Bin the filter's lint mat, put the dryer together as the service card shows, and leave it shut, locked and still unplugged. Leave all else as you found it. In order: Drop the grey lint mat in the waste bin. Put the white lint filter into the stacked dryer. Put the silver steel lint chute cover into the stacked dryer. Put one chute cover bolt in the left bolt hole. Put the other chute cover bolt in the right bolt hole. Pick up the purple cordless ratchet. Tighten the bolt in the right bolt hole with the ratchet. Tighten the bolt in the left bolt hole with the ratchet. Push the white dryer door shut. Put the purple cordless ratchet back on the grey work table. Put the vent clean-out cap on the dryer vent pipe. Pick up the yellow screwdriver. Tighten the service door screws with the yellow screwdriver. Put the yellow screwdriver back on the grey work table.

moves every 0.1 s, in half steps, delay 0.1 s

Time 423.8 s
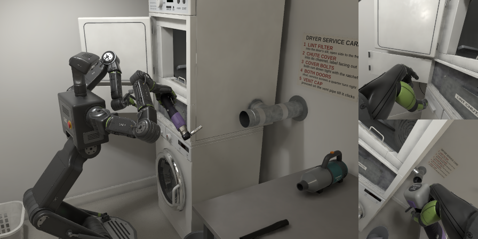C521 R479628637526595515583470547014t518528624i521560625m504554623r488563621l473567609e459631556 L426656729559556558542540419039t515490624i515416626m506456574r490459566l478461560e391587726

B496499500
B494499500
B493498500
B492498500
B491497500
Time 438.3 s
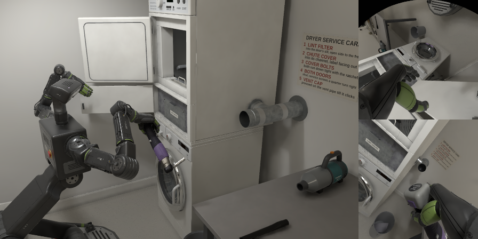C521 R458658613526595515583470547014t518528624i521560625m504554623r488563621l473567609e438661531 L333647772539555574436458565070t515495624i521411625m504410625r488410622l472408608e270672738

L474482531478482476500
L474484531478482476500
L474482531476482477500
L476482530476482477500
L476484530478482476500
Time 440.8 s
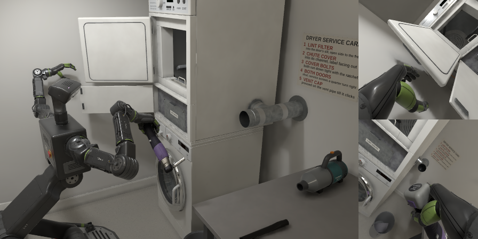C521 R458658613526595515583470547014t518528624i521560625m504554623r488563621l473567609e438661531 L300627812572554543451584476070t515495624i521411625m504410625r488410622l472408608e269671738

hold
hold
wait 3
L502498500
L504498499
hold
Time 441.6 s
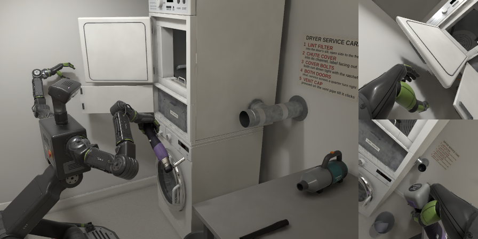C521 R458658613526595515583470547014t518528624i521560625m504554623r488563621l473567609e438661531 L299626813573553543454585474070t515495624i521411625m504410625r488410622l472408608e270671738

hold
hold
L518510506
L536520514
L543526519
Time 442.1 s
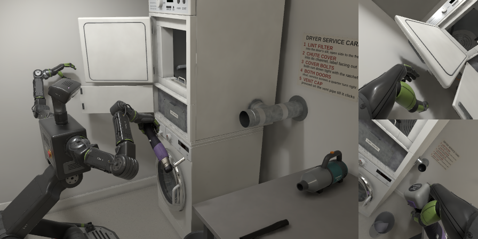C521 R458658613526595515583470547014t518528624i521560625m504554623r488563621l473567609e438661531 L303628815573553543454585474070t515495624i521411625m504410625r488410622l472408608e269673737

L543526517
L543526517
L543526517
L543526517
L543526517
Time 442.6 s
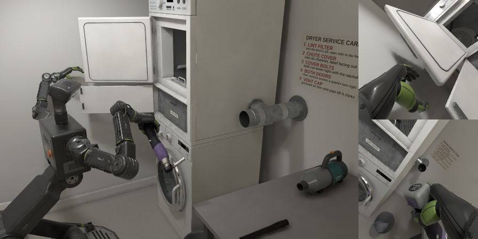C521 R458658613526595515583470547014t518528624i521560625m504554623r488563621l473567609e438661531 L315636819573553542454585474070t515495624i521411625m504410625r488410622l472408608e268676736

L543526517
L542526511
L533520490500502500500e497520495
L521514468500504498500
L508506455500506498500
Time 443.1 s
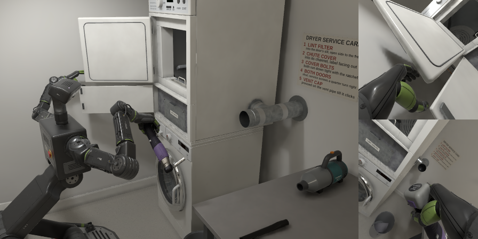C521 R458658613526595515583470547014t518528624i521560625m504554623r488563621l473567609e439661532 L324642819574552542455585474070t515495624i520411625m504410625r488410622l472408608e267680735

L500502447500508500500
L496498446502508500500
L498498445500508500500
L499498441500508500500
L499498434500510498500
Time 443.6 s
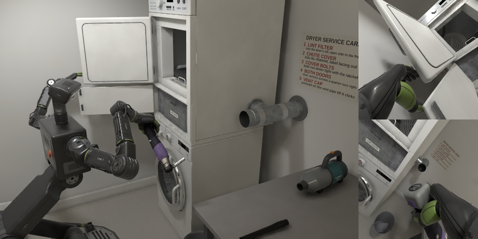C521 R458658613526595515583470547014t518528624i521560625m504554623r488563621l473567609e438661532 L324643804577552537453585477070t515495624i521411625m504410625r488410622l472408608e262687729

L503498425500512498500
L508498418500512500500e490534476
L513498413502514500500
L515498414502514498500
L520500415500514498500
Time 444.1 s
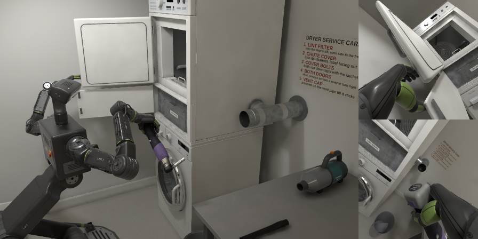C521 R458658613526595515583470547014t518528624i521560625m504554623r488563621l473567609e439661532 L326642781581551528452586483070t515495624i521411625m504410625r488410622l472408608e259696721

L524500417500514498500
L528498418500514498500
L531498419500514500500e498520484
L535498420498516502500e503512493
L540496423499516504500
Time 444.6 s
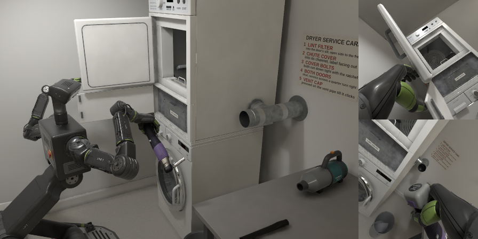C521 R458658613526595515583470547014t518528624i521560625m504554623r488563621l473567609e439661532 L334642758584551518451586489070t515495624i521411625m504410625r488410622l472408608e258701716

L542496425500516508500
L547496426498518509500
L551496429498518509500
L554494432500518508500
L557494436500518508500e509472529
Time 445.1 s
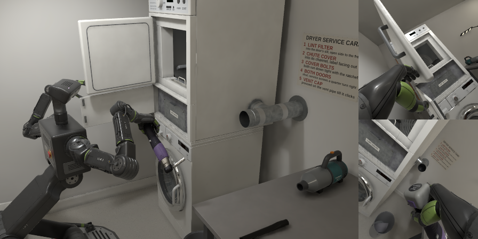C521 R458658613526595515583470547014t518528624i521560625m504554623r488563621l473567609e439661532 L347642738582557504443582497070t515495624i521411625m504410625r488410622l472408608e257696718

L561496437500516508500e512466532
L564496440500516508500e514458536
L562496447500516508500
L540498468
L514498491500504502500
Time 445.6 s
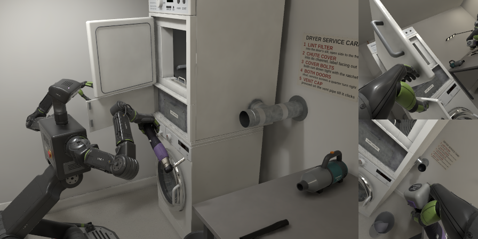C521 R458658613526595515583470547014t518528624i521560625m504554623r488563621l473567609e438661531 L362641723577563494437577505070t515495624i521411625m504410625r488410622l472408608e260686727

hold
hold
hold
hold
L498500502
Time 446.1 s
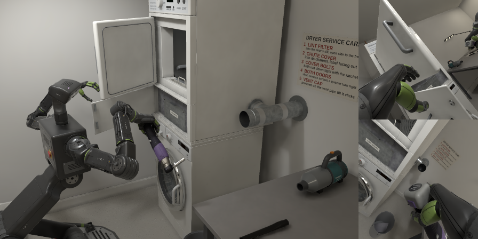C521 R458658613526595515583470547014t518528624i521560625m504554623r488563621l473567609e438661531 L362641723577563493437577506070t515495624i521411625m504410625r488410622l472408608e261686727

L499500504
hold
hold
hold
L530496479500506502500
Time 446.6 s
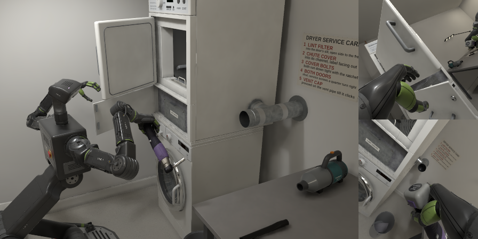C521 R458658613526595515583470547014t518528624i521560625m504554623r488563621l473567609e438661531 L362641723577563493437577506070t515495624i521411625m504410625r488410622l472408608e261686727

L560496457501514506500
L578496457501514504500
L583494467498510498500
L584494471497508495500
L584498473498506492500
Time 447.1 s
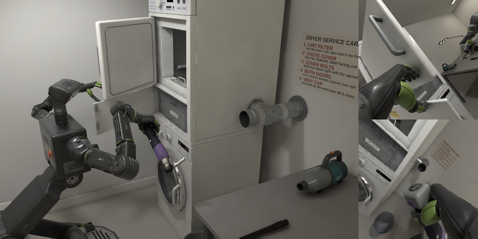C521 R458658613526595515583470547014t518528624i521560625m504554623r488563621l473567609e438661531 L381640713575564485437577512070t514496624i521412625m504410625r488410622l472408608e270670738

L584502473500506490500
L584506473498506490500
L582506473498504490500
L581506475498504490500
L582504481498506490500e575462524
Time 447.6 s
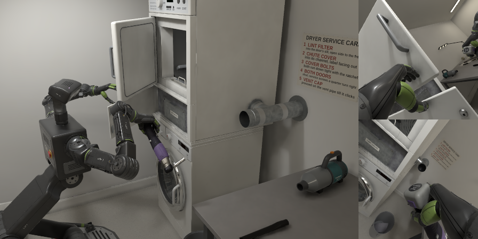C521 R458658613526595515583470547014t518528624i521560625m504554623r488563621l473567609e438661531 L405641705579558480444582514070t515496624i521411625m504410625r488410622l472408608e288658747

L584504489498506490500
L585502495498506490500
L586502499498504490500
L580502502497498488500
L575502505496490484500
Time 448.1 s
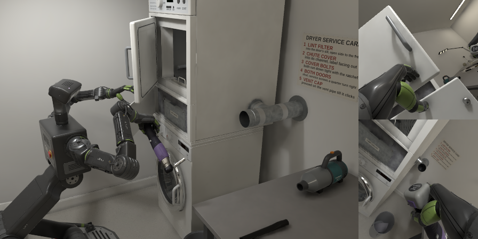C521 R458658613526595515583470547014t518528624i521560625m504554623r488563621l473567609e439661532 L429642703583551475452586514070t515496624i521411625m504411625r488410622l472408608e312658753

L570502509496482482500
L566502510498478482500
L564500510497476480500
L560500509496476481500
L554502512498478484500
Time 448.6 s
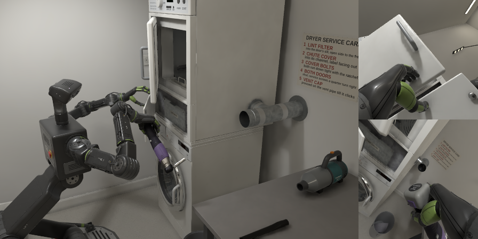C521 R458658613526595515583470547014t518528624i521560625m504554623r488563621l473567609e439661532 L448643706593536490464593503070t515496624i521411625m504411625r488410622l472408608e336678751

L550502513501480485500e560548474
L546502514500480484500e555546471
L544502514500480484500e556548465
L544500514501482485500
L542500515501482487500
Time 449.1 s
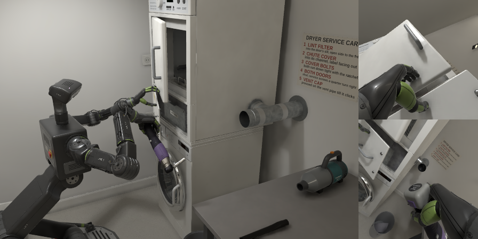C521 R458658613526595515583470547014t518528624i521560625m504554623r488563621l473567609e439661532 L462644710597523508477597498070t515496624i521411625m504411625r488410622l472408608e351691742

L536500514502484489500
L530500514502488491500
L526500515500490492500
L524500515500490492500
L524498513502490491500
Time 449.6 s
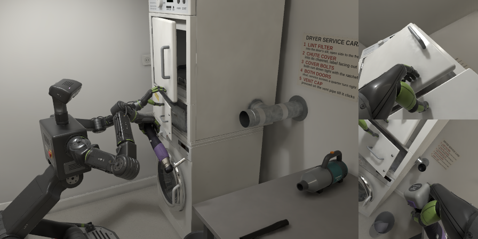C521 R458658613526595515583470547014t518528624i521560625m504554623r488563621l473567609e439661532 L471644714597515519485599497070t515496624i521411625m504411625r488410622l472408608e361698734

L524498513503490493500
L524498515501490494500e525510474
L524500515501492494500e527508473
L524500515502490491500e526512469
L522498514500490492500e526510469
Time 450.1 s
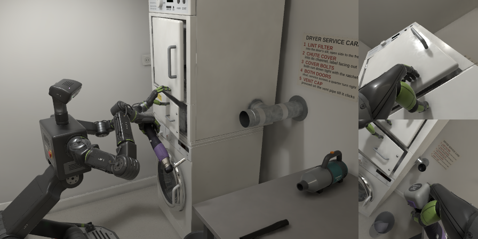C521 R458658613526595515583470547014t518528624i521560625m504554623r488563621l473567609e439661532 L479644719596508528492600498070t515496624i521411625m504411625r488410622l472408608e367701726

L512498508e516506480
hold
L496496501502500500500
hold
hold
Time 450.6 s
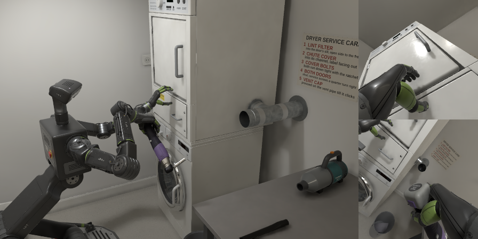C521 R458658613526595515583470547014t518528624i521560625m504554623r488563621l473567609e439661532 L481644720595507530494600498070t515496624i521411625m504411625r488410622l472408608e369702724

hold
hold
L494496499
L491496498
hold
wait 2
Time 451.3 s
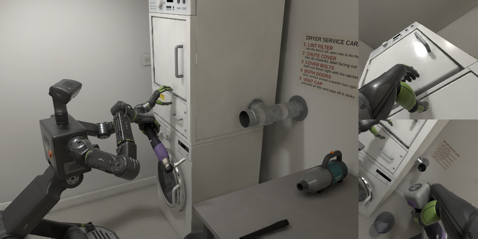C521 R458658613526595515583470547014t518528624i521560625m504554623r488563621l473567609e439661532 L480644719595507530494600498070t515496624i521411625m504411625r488410622l472408608e369702724

L498496502
L503496503
L505496505
L507496505
L508498506
L506498507
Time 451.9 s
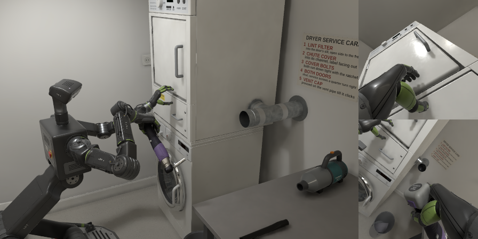C521 R458658613526595515583470547014t518528624i521560625m504554623r488563621l473567609e439661532 L483644720595507530494600498070t515496624i521411625m504411625r488410622l472408608e371701723

L506498507
L505496505
L507496505
L507498505
L508500506
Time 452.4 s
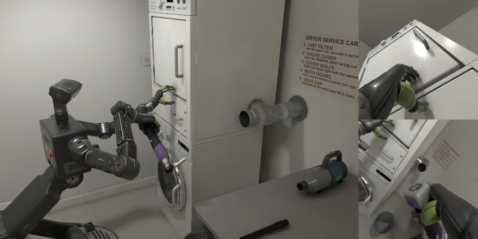C521 R458658613526595515583470547014t518528624i521560625m504554623r488563621l473567609e439661532 L485643721595506530494600498069t515496624i521411625m504412625r488410622l472408608e372701721

L510500508
L514502509m500497501
L517504512m500496502
L500502502500500500500
L498504502498500502500r500497500
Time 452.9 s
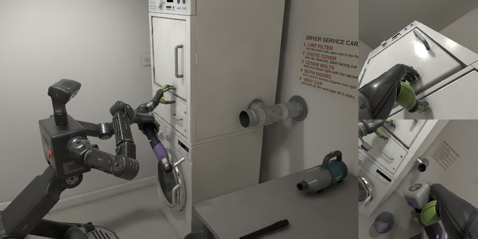C521 R458658612527595515583469547014t518528624i521560625m504554623r488563621l473567609e439661532 L485643722595504531496600499068t515496624i521411625m504415624r488412621l472408608e373702719

Lm500494501r500499500
hold
L503500505
Lm500495502
L501500506
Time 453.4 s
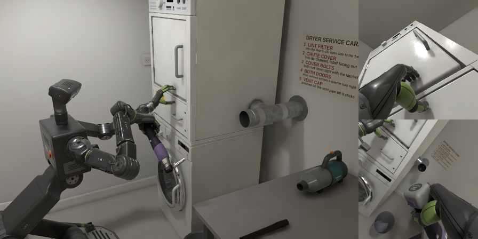C521 R458658613526595515583470547014t518528624i521560625m504554623r488563621l473567609e439661532 L485643721595504531496600499070t515496624i521411625m504411625r488410622l472408608e373702720

L485502497497502505500
L462502486
L445496476m500501499
L438494473500500500500m500503498e467510526
L436496474m500503499e467508526
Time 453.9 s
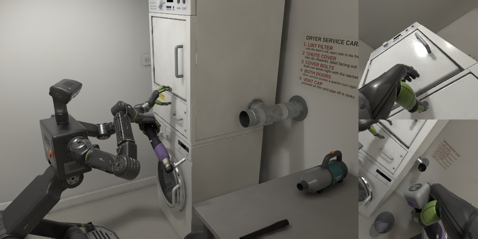C521 R458658613526595515583470547014t518528624i521560625m504554623r488563621l473567609e439661532 L476643717595507530494600498071t515496624i521411625m504409626r488410622l472408608e367704725

L435496474
L428496480496500509500m500501500
R496492501 L421498487494500520500
L420500498492500527500
L426502507489498533500e459448553
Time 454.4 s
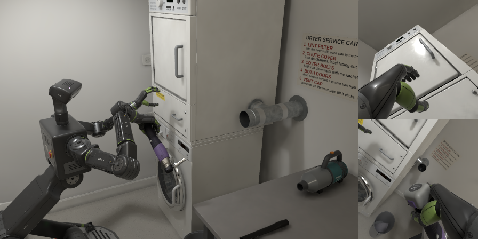C521 R458658613526595515583470547014t518528624i521560625m504554623r488563621l473567609e439661532 L456644712593519530482598493070t515496624i521411625m504410625r488410622l472408608e356701735

L431500512488498536500e459438553
L431502512488500536500
L431504512488500536500
L431502512488500538500
L433502511486500538500
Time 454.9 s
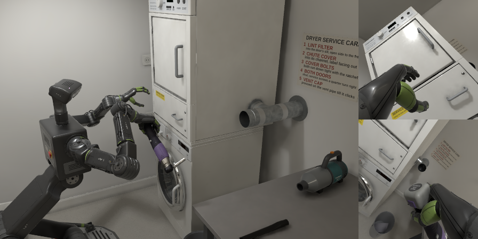C521 R458658613526595515583470547014t518528624i521560625m504554623r488563621l473567609e439661532 L438647715581552527451585483070t515496624i521411625m504410625r488410622l472408608e345686746

L433502511486500536500
L431504512488500536500
L431504512488500538500
L433504511488500538500
L433504511488500536500
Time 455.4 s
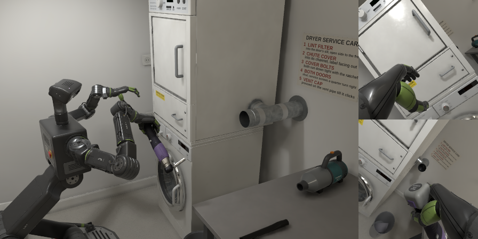C521 R458658613526595515583470547014t518528624i521560625m504554623r488563621l473567609e439661532 L419650718558579519425561474070t515496624i521411625m504410625r488410622l472408608e337674751

L433506513488498536500
L433506513488498536500
L439506512489500533500e472464504
L447504510491500531500e461458507
L463502509492500520500
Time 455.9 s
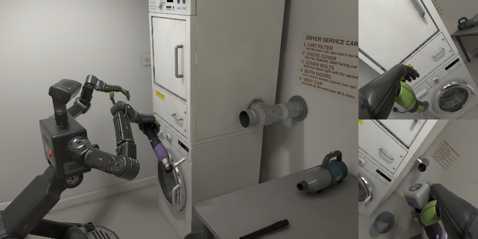C521 R458658613526595515583470547014t518528624i521560625m504554623r488563621l473567609e439661532 L402652720530595511411532469070t515496624i521411625m504410625r488410622l472408608e329665752

hold
hold
hold
L498498500
hold
R496490501 L496496501
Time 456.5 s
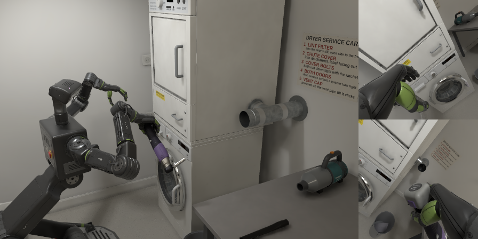C521 R458658613526595515583470547014t518528624i521560625m504554623r488563621l473567609e439661532 L400652721527596509410529468070t515496624i521411625m504410625r488410622l472408608e328664753

R496482501e502486500 L496488501e502486502
R496468501e500472498 L496474501e502472502
R496454499e508466506 L496460501e506462499
R496450499e511466512 L496458501e506462501
R498460500e508468508 L498466500e504466501
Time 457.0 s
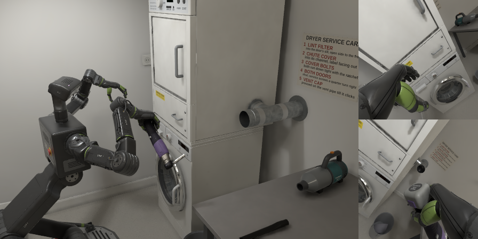C521 R458650613526595515583470547014t518528624i521560625m504554623r488563621l473567609e439655532 L400645721527596509410529468070t515496624i521411625m504410625r488410622l472408608e329657752

R497462503e507468505 L498468500e502468502
R496464501e505468503 L496468501e500468502
R496460501e505466505 L496466501e500466502
R496462501e505468505 L496468501e500468502
R496464501e507472505 L496470501e502470502
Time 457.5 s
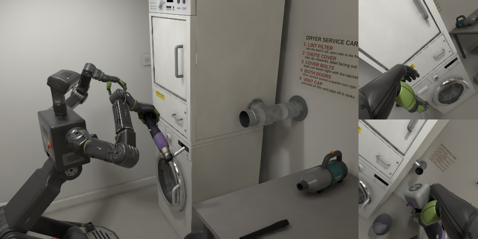C521 R458642613526595515583470548014t518528624i521560625m504554623r488563621l473567609e439646532 L400636721527596509410529468070t515496624i521411625m504410625r488410622l472408608e329649752

R496460499e507468505 L496466501e502466502
R496454501e505460503 L496460501e500460502
R496458501e505462503 L496464501e500464500
R494464499e505470505 L496470501e500470502
R494464499e508470506 L496470501e500470502
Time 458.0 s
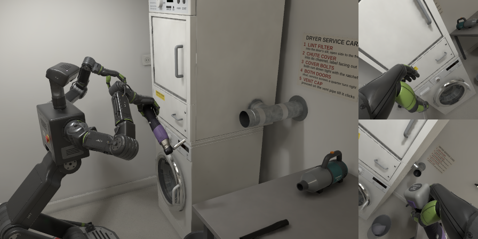C521 R458633613526595515583470548014t518528624i521560625m504554623r488563621l473567609e439637532 L400628721527596509410529468070t515496624i521411625m504410625r488410622l472408608e329640752

R496460501e505464503 L496466501e500464502
R496464501e500464498 L496470501e497466503
R496478499e499476496 L496484501e497480503
Re504492501 L494494499
R496492501
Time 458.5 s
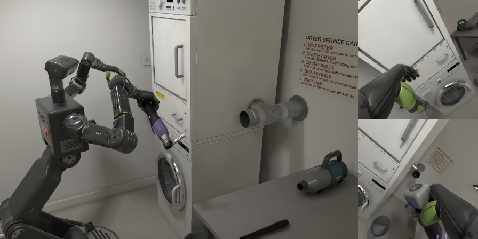C521 R458628613526595515583470547014t518528624i521560625m504554623r488563621l473567609e438631531 L400622721527596509410529468070t515496624i521411625m504410625r488410622l472408608e328634752

hold
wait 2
L496498501
hold
B500498500
B500497500
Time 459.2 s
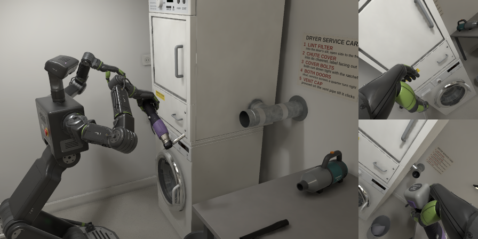C521 R458628613526595515583470547014t518528624i521560625m504554623r488563621l473567609e438631531 L400622721527596509410529468070t515496624i521411625m504410625r488410622l472408608e328634752

B500495500
B500494500
B500492500
B500491500
B500491500
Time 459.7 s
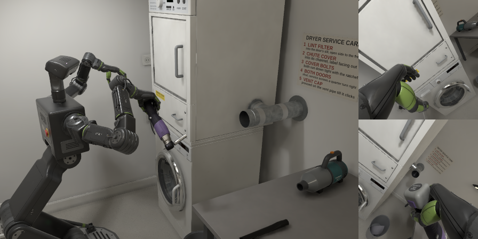C521 R460628610526595515583470547014t518528624i521560625m504554623r488563621l473567609e440631528 L402622718527596509410529468070t515496624i521411625m504410625r488410622l472408608e330634749

B500491500
B500490499
B500489499
B500490500
B500490500
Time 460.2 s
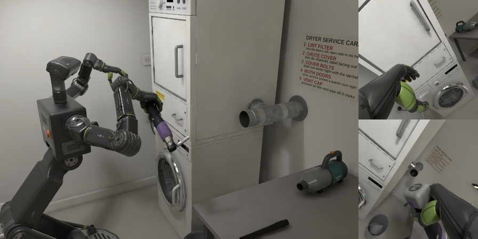C521 R464628605526595515583470547014t518528624i521560625m504554623r488563621l473567609e443631524 L406622713527596509410529468070t515496624i521411625m504410625r488410622l472408608e334634745

B500491500
B501492500
B501493500
B500494500
B500495500
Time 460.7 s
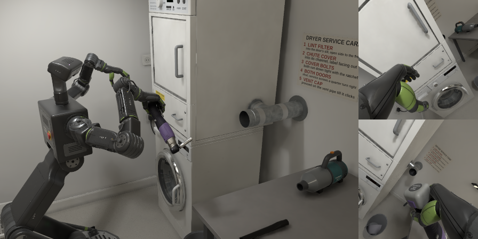C521 R466628602526595515583470547014t518528624i521560625m504554623r488563621l473567609e446631520 L408622710527596509410529468070t515496624i521411625m504410625r488410622l472408608e336634742

B500497500
hold
B500499500
B500498500
B500497499
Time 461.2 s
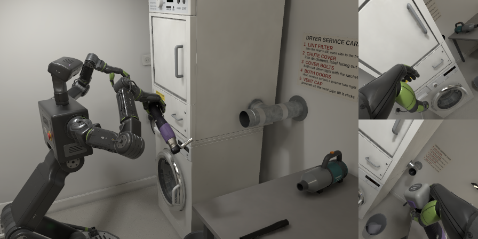C521 R467628601526595515583470547014t518528624i521560625m504554623r488563621l473567609e447631519 L409622709527596509410529468070t515496624i521411625m504410625r488410622l472408608e337634741

B500495499
B500494500
B500493500
B500492500
B500491500
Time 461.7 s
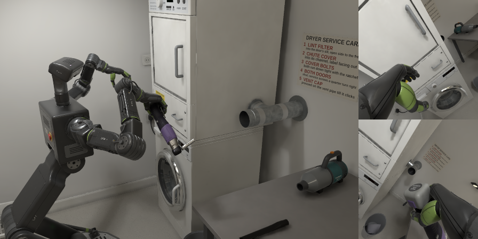C521 R469628598526595515583470547014t518528624i521560625m504554623r488563621l473567609e448631516 L411622706527596509410529468070t515496624i521411625m504410625r488410622l472408608e339634738

B500490500
B500489500
B500489500
B500490499
B500491499
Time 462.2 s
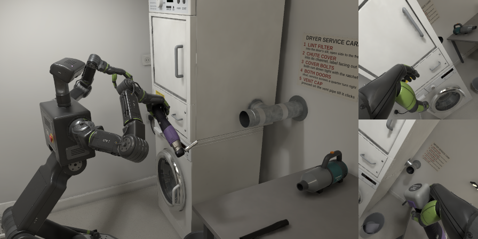C521 R472628593526595515583470547014t518528624i521560625m504554623r488563621l473567609e451631512 L414622701527596509410529469070t515496624i521411625m504410625r488410622l472408608e342634733

B500491500
B501492500
B501493500
B500494500
B500495500
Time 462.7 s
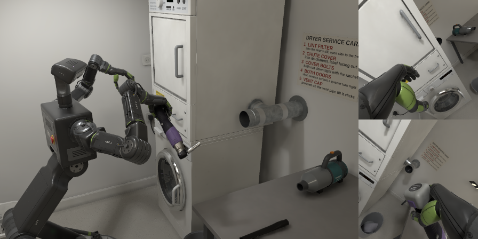C521 R475628590526595515583470547014t518528624i521560625m504554623r488563621l473567609e454631508 L417622698527596509410529469070t515496624i521411625m504410625r488410622l472408608e345634730

B500496500
hold
hold
B500499500
B500497500
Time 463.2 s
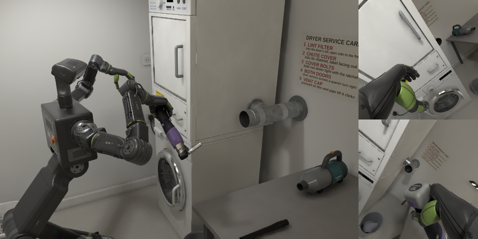C521 R475628589526595515583470547014t518528624i521560625m504554623r488563621l473567609e455631507 L417622697527596509410529469070t515496624i521411625m504410625r488410622l472408608e345634729

B500495499
B500494499
B500493500
B500492500
B500491500
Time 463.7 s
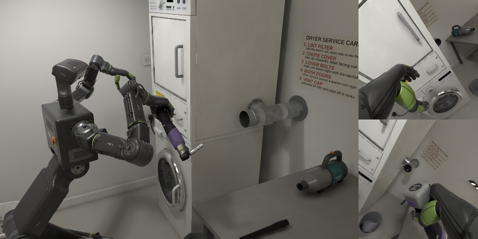C521 R477628586526595515583470547014t518528624i521560625m504554623r488563621l473567609e456631504 L419622694527596509409529469070t515496624i521411625m504410625r488410622l472408608e348634726

B500490500
B500490500
B500490499
B500490499
B501490500
